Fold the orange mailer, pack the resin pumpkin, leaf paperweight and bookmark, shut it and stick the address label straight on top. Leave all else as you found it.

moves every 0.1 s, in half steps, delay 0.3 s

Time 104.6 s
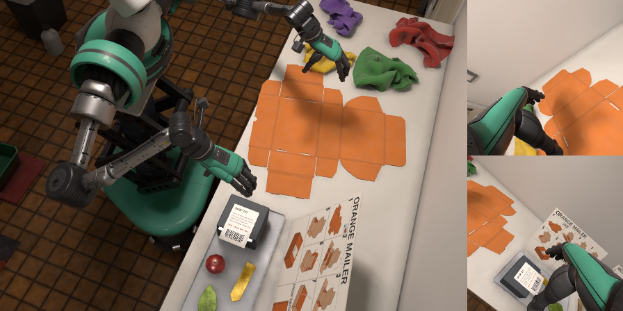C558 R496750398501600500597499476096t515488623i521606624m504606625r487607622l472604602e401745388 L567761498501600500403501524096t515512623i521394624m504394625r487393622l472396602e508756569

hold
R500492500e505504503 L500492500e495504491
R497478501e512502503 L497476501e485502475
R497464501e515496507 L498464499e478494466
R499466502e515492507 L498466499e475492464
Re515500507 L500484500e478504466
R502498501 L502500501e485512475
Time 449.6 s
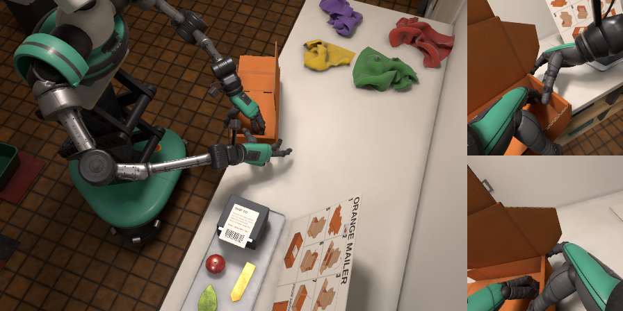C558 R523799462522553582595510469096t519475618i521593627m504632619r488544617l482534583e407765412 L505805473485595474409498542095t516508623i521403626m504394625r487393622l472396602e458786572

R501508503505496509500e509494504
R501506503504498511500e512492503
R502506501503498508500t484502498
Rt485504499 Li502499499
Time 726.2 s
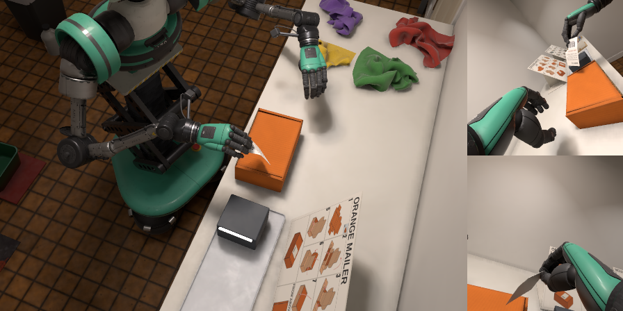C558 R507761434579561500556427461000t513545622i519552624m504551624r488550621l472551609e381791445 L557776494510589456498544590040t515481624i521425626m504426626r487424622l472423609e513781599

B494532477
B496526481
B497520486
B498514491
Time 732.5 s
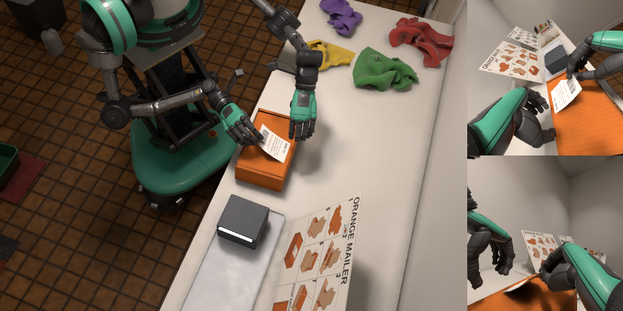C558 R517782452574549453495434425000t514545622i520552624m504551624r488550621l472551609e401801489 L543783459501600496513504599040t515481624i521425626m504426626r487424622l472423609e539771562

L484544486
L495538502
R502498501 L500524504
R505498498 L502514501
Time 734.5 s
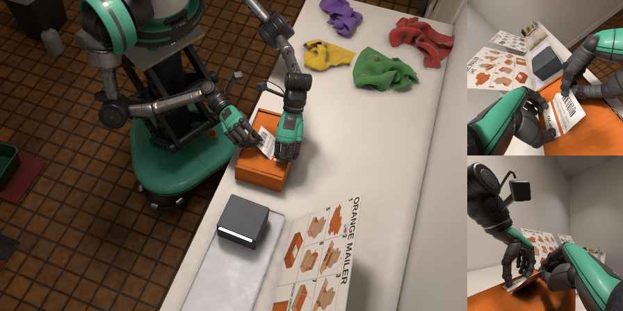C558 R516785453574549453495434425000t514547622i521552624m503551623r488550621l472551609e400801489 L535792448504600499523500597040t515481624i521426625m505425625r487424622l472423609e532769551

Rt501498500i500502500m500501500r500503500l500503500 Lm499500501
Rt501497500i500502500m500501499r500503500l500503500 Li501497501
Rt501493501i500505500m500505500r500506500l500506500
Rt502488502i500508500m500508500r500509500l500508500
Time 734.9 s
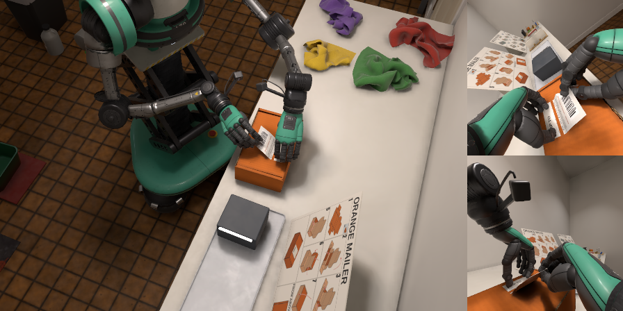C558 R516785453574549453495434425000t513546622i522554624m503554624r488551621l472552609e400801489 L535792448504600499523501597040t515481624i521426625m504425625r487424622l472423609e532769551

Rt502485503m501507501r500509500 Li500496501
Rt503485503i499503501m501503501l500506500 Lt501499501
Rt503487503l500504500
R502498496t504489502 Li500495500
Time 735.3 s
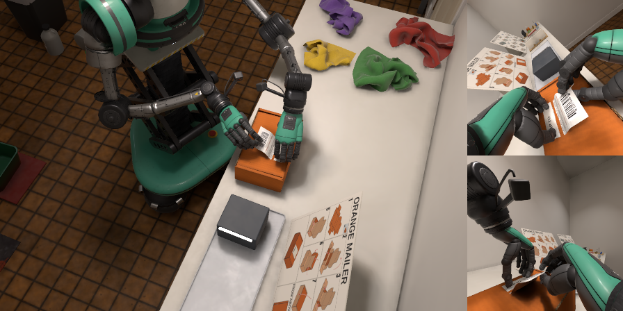C558 R516786452573549453495434425006t513539622i522560624m503560624r488559621l472560609e400801489 L535792448504600498523501597040t515482624i521427625m504425625r487424622l472423609e532769551

R502496492t504492502 Lt501499500i500494501
R502494490 Li500494500
R501494489t502497501 Lt501499499
R501494489t501500500
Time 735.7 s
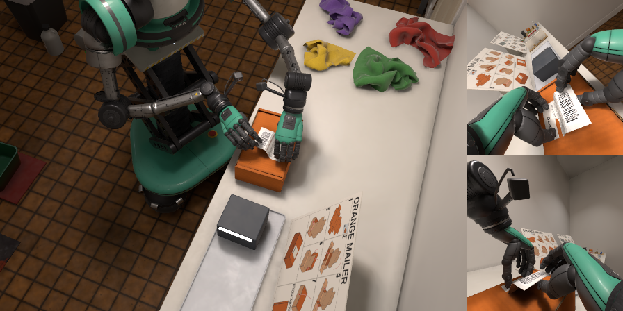C558 R516785452574549453495434425019t515528625i521562625m504562625r488563621l472564609e399801489 L535791448503600498523501597040t515481625i521426626m504425625r487424622l472423609e532769551

R499494488t500502500 Li500498500
R494496489t499505499 Lm501500501
R485496489t498507499 Li500500501
R481498493t497507499
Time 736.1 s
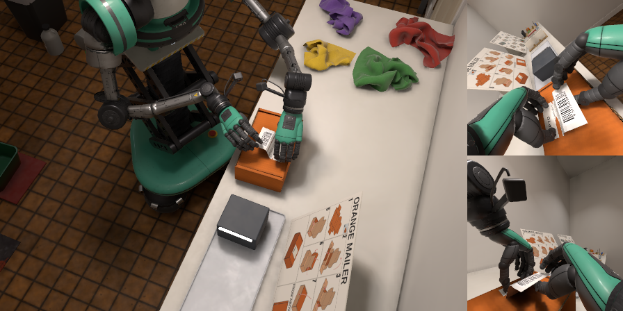C558 R516784450574549453495434425024t518523626i521562625m504562625r488563621l472565609e399801488 L535792448504600498523501597041t515481624i521423625m504425625r487424622l472423609e532769551

R478498494t497507499 Lt499498500i500501500m500501500
R478496494 Lt500493499i500504499m500502499
R473494496t499502499 Lt499501501i500502500m500499500
R466490497e467492491 Li500502500
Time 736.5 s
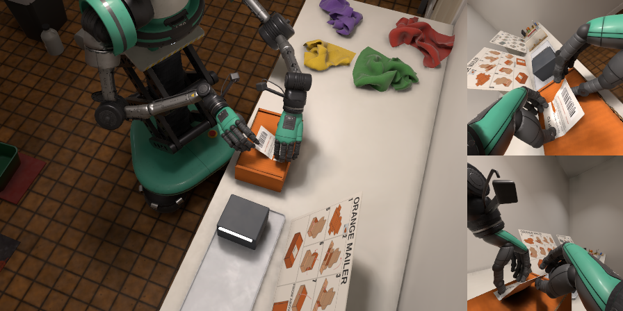C558 R513783449574549453495434425018t516529625i521562625m504562625r488563621l472565609e397800487 L535792448504600498523501597040t516480624i521423626m504426626r487424622l472423609e532769551

R460486495t500499500e461488489 Lt499504501i500503500
R455480479e457484482 Lt499505500
R450474461e451478477 Lt499506500m499499500
R447466444501500498500e445470470 Lt499506500i500503500
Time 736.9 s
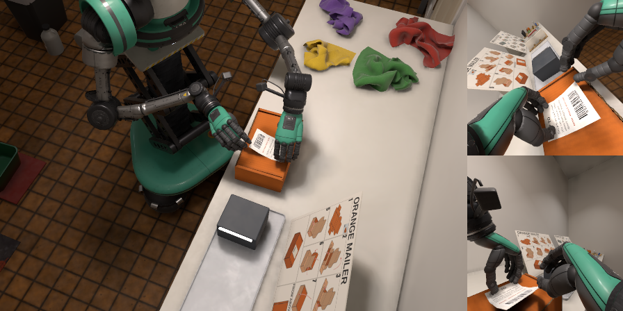C558 R507781448574549453495434425015t515532624i521562625m504562625r488563621l472565609e391800486 L535792448503600498523501597037t515477624i521424625m504426625r487424622l472423609e532769551

R446462435e445462466 Lt499506500i500503500
R464474454
R485488480 Li500504500
Lt500502501
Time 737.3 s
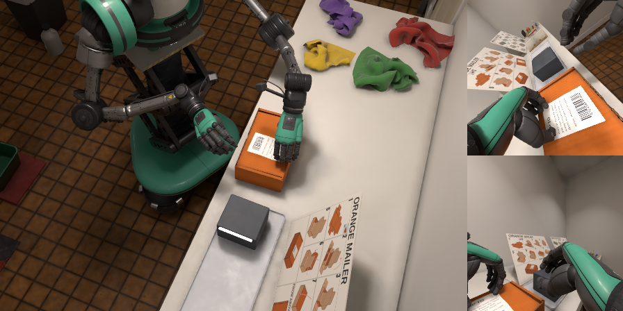C558 R496775440574548453495435424015t515531624i521562625m504562625r488563621l472565609e381795482 L535792448503600498523501597041t515481624i521424625m504426625r487424622l472423609e532769551

Lt500501501
hold
Lt500501500
R504502497 Lt501500500m501500500
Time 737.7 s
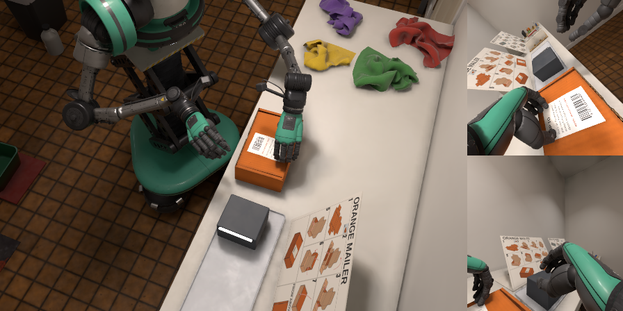C558 R492773436574548453495435424015t515531624i521562625m504562625r488563621l472565609e376791479 L535792448503600498523501597043t515483624i521424626m503425625r487424622l472423609e532770551

Li500505499
R504502497 Lt501499500
hold
Li500502500
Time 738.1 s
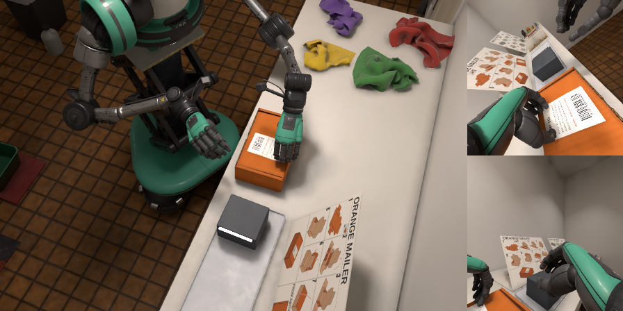C558 R493773436574548453495435425015t515531624i521562625m504562625r488563621l472565609e377791479 L535792448503600498523501597043t515483624i521424626m504425625r487424622l472423609e532769551

Lt501499500i500500501m499501500
Li500499501m499502501
hold
Li501497500
Lt501498500m500501500
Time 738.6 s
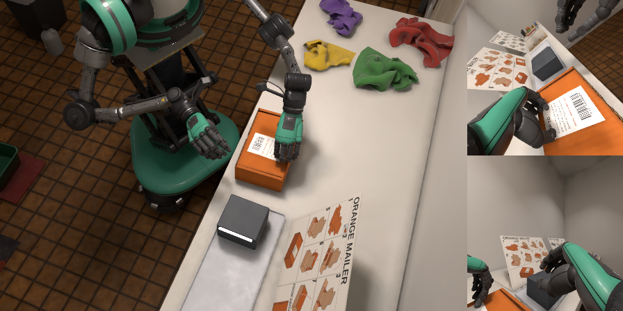C558 R493773436574548453495435425015t515531624i521562625m504562625r488563621l472565609e377792479 L535792448504600499523500597040t515482624i521429625m504425625r487424622l472423609e532769551

Li501496500
L503516504505500498500
L502514501510500498500i500497501
L502512501512498497500
Li499496501
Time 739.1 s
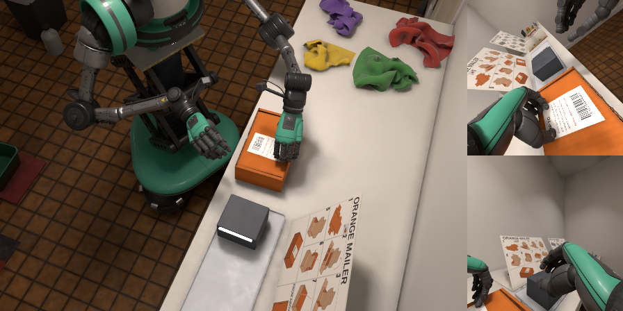C558 R493773436574548453495435425015t515531624i521562625m504562625r488563621l472565609e377791479 L535792448504600499523500597040t515482624i522427625m504425625r487424622l472423609e532769551

L503514504502500501500t499500500
L503514504489500504500t499501500m501501501
L505514504484500506500
L505512504i500495501
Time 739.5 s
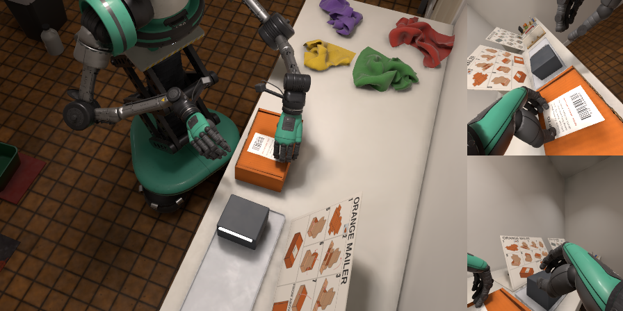C558 R493773436574548453495435425015t515531624i521562625m504562625r488563621l472565609e377791479 L535791448505600503523496597039t516480624i522427625m504426625r487424622l472423609e532768549

L501508503497500501500i501500500m500499499
L499498502i500502499
L494492513504500502500
L489490539517500506500
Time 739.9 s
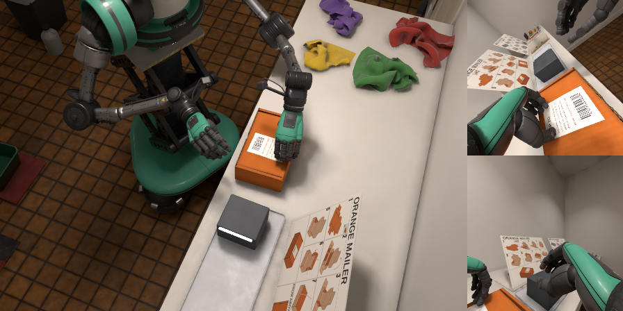C558 R493773436574548453495435425015t515531624i521562625m504562625r488563621l472565609e377792479 L535791448502600495523505597040t515480624i521423626m505427626r487424622l472423609e533771553

L484496552523500508500
L488504536
L493512515505500503500
L497516501
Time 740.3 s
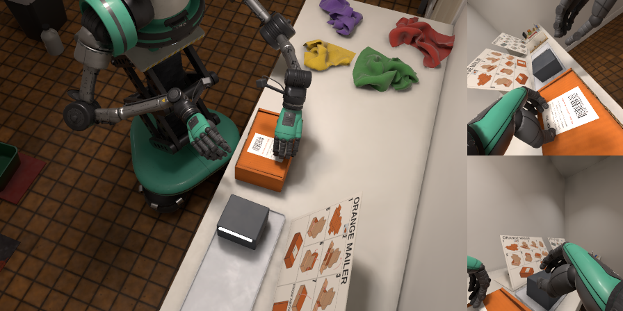C558 R493773435574548453495435424015t515531624i521562625m504562625r488563621l472565609e377792479 L534791452501600500523500597040t515481624i521425625m504426625r487424622l472423609e534771554

L498514499502500501500
L499514502
L498508504i500500501m500498502
L496496503
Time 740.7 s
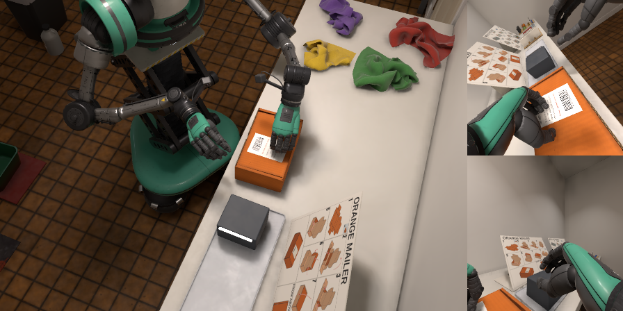C558 R493773436574548453495435425015t515531624i521562625m504562625r488563621l472565609e377791479 L532792457499600505523495597040t515481624i521425625m504426624r487424622l472423609e534772555

L486490496504500497500i501500501m500498502
L469490477500500491500
L461496466497500488500
L471506478m500500499
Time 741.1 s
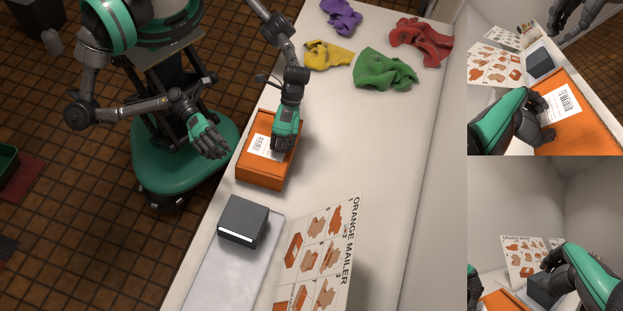C558 R493773436574548453495435424015t515531624i521562625m504562625r488563621l472565609e377792479 L532791457498600505523495597040t515481624i521425626m504426625r487424622l472423609e534772555

L488514492500500496500m500501499
L497516501
L499516502
Li500499500
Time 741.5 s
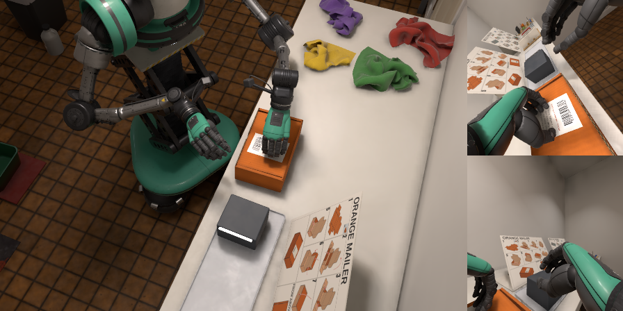C558 R493773435574548453495435424015t515531624i521562625m504562625r488563621l472565609e377792479 L526791452505600505522494597041t515481624i521425626m504425626r487424622l472423609e532771551

L501514503499500502500
L502514505489500504500
L501512507482502505500i500498500
Li500497500
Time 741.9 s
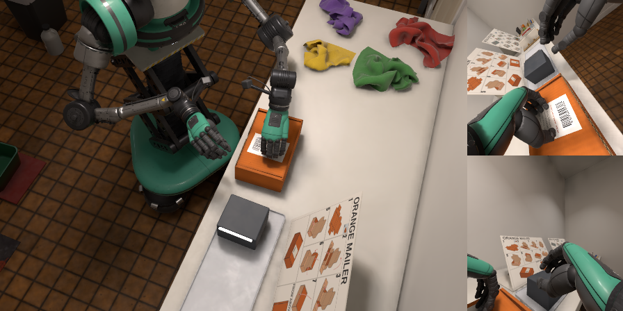C558 R493773436574548453495435425015t515531624i521562625m504562625r488563621l472565609e377791479 L526792452505600503522496597040t515481624i521427625m504425625r487424622l472423609e531771552

R500500500 L501508503497500501500i500499500
L497496501
L493488510505500503500t501501501i500501500
L488488536515500507500
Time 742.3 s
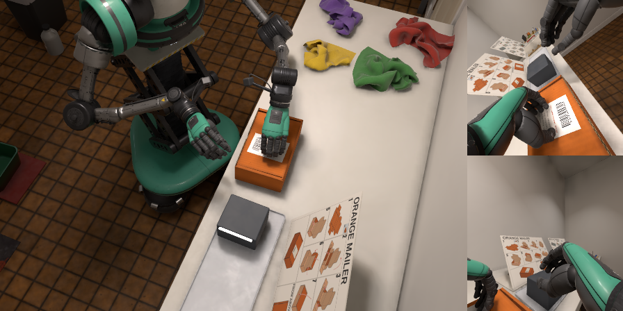C558 R493773436574548453495435425015t515531624i521562625m504562625r488563621l472565609e377791479 L526792452503600494523505597039t514480624i521425625m504426625r487424622l472423609e532775556

L488496550523500508500
L490508535
L495514511
L497518501502500501500
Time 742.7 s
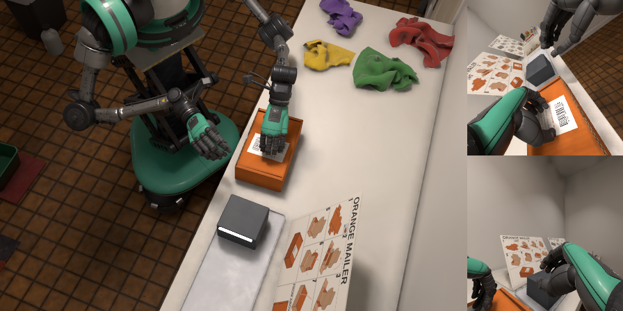C558 R493773435574548453495435424015t515531624i521562625m504562625r488563621l472565609e377792479 L524790455501600499523500597040t515481625i521425625m504426625r487424622l472423609e533775556

L500514500
L499514502m500498501
L498508504
L496496503m500497502
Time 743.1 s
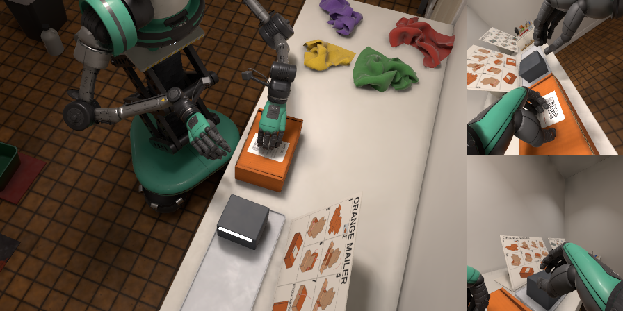C558 R493773436574548453495435425015t515531624i521562625m504562625r488563621l472565609e377791479 L523792460499600506523495597039t515481625i521426625m504427624r487424622l472423609e533775557

L486488496503500499500
L464488477500502491500
L455494468498502486500m500501500
L469506477
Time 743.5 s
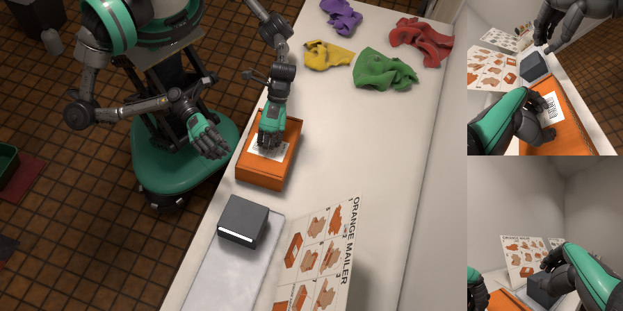C558 R493773436574548453495435424015t515531624i521562625m504562625r488563621l472565609e377792479 L522792460498600506522495597040t515481625i521425625m504426625r487424622l472423609e533775558

L490514493
L499518502
L501514503
L501514503
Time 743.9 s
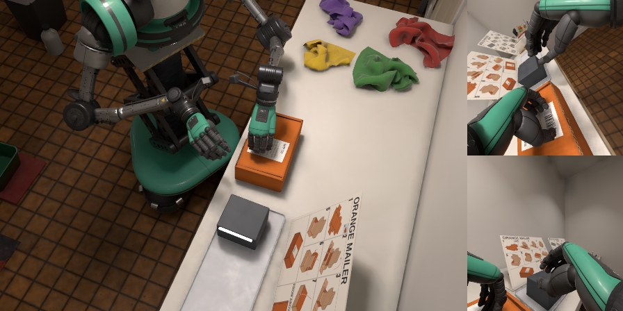C558 R493773435574548453495435424015t515531624i521562625m504562625r488563621l472565609e377792479 L516791455505600505523494597040t515481625i521426625m504425626r487424622l472423609e530774553

L501514503497500501500
L502514505488500503500e506516529
L501512507483500503500m500499500
L502510505490500502500i500498501
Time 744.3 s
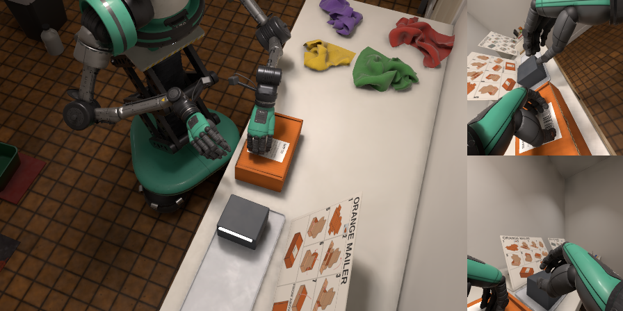C558 R493773436574548453495435425015t515531624i521562625m504562625r488563621l472565609e377791479 L516792455505600504523495597040t515481625i521426625m504426625r487424622l472423609e530775553

L501512503t500501500
Lt501502500
Li500501500
hold
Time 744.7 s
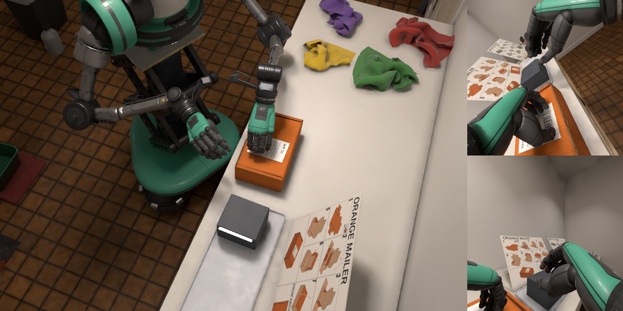C558 R493773436574548453495435425015t515531624i521562625m504562625r488563621l472565609e377791479 L515792456503600495523505597039t514480625i521425625m504425625r487424622l472423609e531777558

L502512501499500502500
hold
L502512501t502502500
Lt502502500
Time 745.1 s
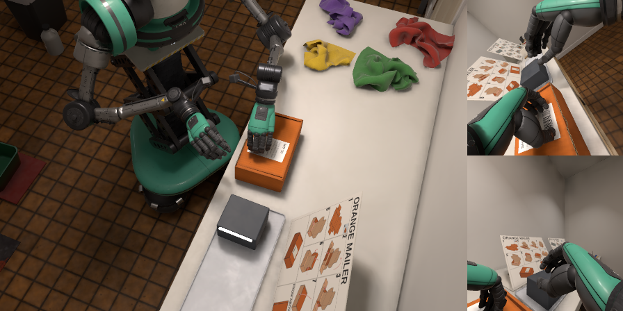C558 R493773436574548453495435425015t515531624i521562625m504562625r488563621l472565609e377791479 L515792456503600495523504597039t514480624i521425626m504425625r487424622l472423609e531777558

hold
Lt502503501
R499496493t500496500i500504500m500504500r500504500l500504500 L502504501t502507501i500496499m500496500r500496500l500496500
R490488473t500490500i500510500m500510500r500509500l500510500 L500480500t502510501i500494499m500494500r500495500l500495500
R483480457t500486500i500515500m500515500r500512501l500513500 L502458501497496501500t502511501i500495500l500495500
R478476448t500486500i500514500m500514500r500512501l501512500 L508450512493488501500t500504500m500498500
R475474449i500509500r500510500l500508500e480470473 L514464531490478502500t499499500
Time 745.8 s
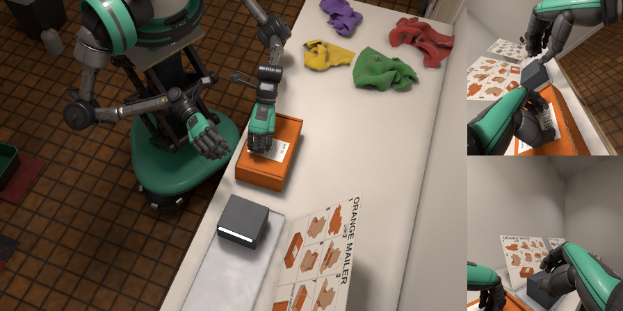C558 R493773435574548453495435424017t515531624i521562625m504563625r488564621l472565609e377791479 L516792455503600495523504597041t515480624i521425626m504424625r487423622l472422609e531777558

R477474450l500505500e480468473 L522476543488472501500t499497500
R481478456e483472479 L525482547488468503500
R489486473 L525484547488466503500
L522486548488466503500t499499500
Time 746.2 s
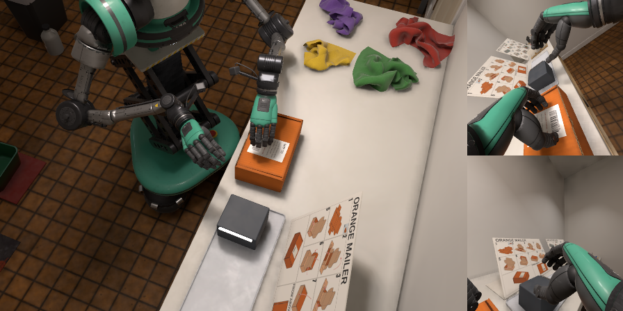C558 R489768425574548453495435424049t515515624i521579625m504579625r487578622l473580609e373786474 L517784458502600491515508599054t516489625i521420626m504420625r487419622l472417609e533777560

L522486548488466503500
L524486549488466503500
L525486547488466503500
L525484547488466503500
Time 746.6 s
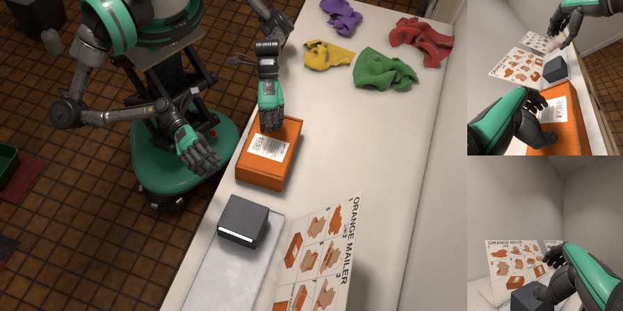C558 R486765419574548453495435424051t515514624i521580625m504580625r487581621l472583609e370783471 L522781467504598482491518598052t515487625i521420626m504420625r487419622l472417609e534781571

R500500500 L523486546488466501500
L522486548488466501500
L522486548488466501500
L522486548488466503500
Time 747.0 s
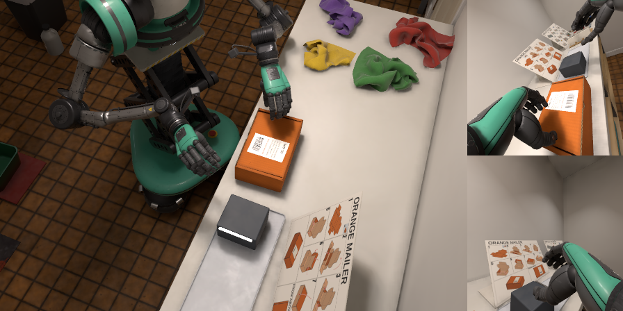C558 R486765420574548453495435424051t515514624i521580625m504580625r487581621l472583609e370783471 L527778477506596474467527591052t515487625i521420626m504420625r487419622l472417609e534785581

L523486546488466503500
L521488541490470502500
L513492524493482501500
hold
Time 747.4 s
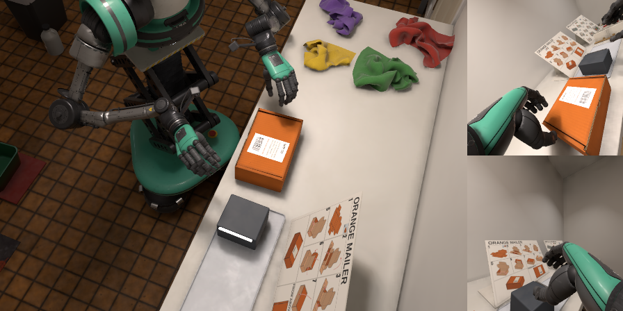C558 R486765419574548453495435424051t515514624i521580625m504580625r487581621l472583609e370783471 L532775486512594467446534577052t515487625i521420626m504420625r487419622l472417609e532787589

L500500500
hold
hold
hold
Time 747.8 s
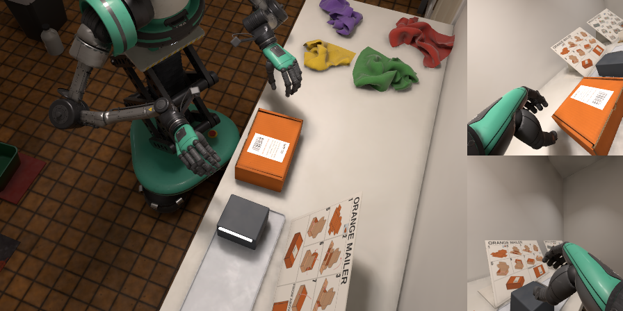C558 R486765420574548453495435425051t515514624i521580625m504580625r487581621l472583609e370783471 L535773492516592463436538567052t515487625i521420626m504420625r487419622l472417609e531788593

R499498502
hold
hold
hold
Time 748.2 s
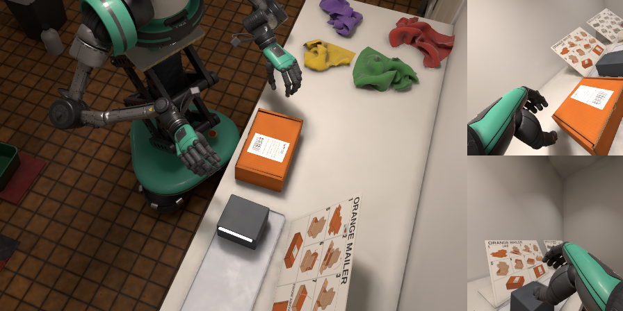C558 R486765419574548453495435424051t515514624i521580625m504580625r487581621l472583609e370783471 L535773492516592464436537567052t515487625i521420626m504420625r487419622l472417609e531788593

hold
hold
hold
hold
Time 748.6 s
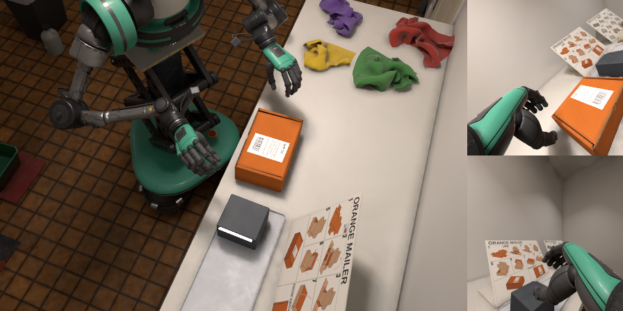C558 R486765420574548453495435424051t515514624i521580625m504580625r487581621l472583609e370783472 L535773492516592464436537567052t515487625i521420626m504420625r487419622l472417609e531788593

done
